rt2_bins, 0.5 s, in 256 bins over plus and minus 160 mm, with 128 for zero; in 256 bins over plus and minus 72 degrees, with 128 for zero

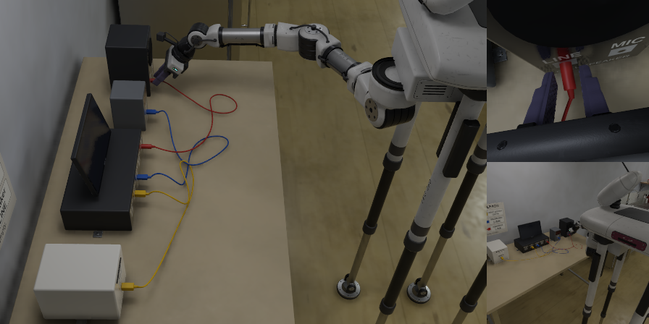R 884 -418 55, 62 -1 -78, -2 -100 0, 26. Base. Camera 689 1177 1304, -5 -70 -72, -100 2 4

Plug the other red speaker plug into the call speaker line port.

0 119 128 139 128 128 128 194 128 128 128
